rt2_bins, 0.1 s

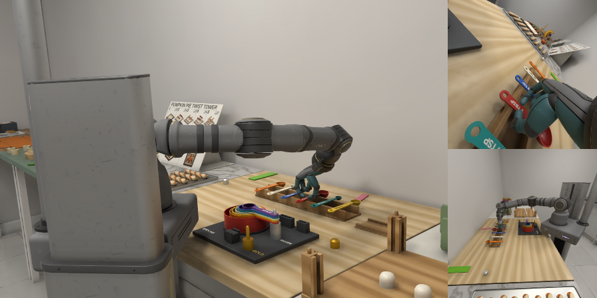R 397 -378 28, 0 0 -100, 68 73 0, 5, tips 14 25 90, 16 50 92, 5 37 54. Base. Camera -929 -365 444, 97 17 -19, 16 -99 -6

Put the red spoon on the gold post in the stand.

0 128 128 132 128 128 128 255 128 128 128 128 128 128 128 128 128 128 128 128
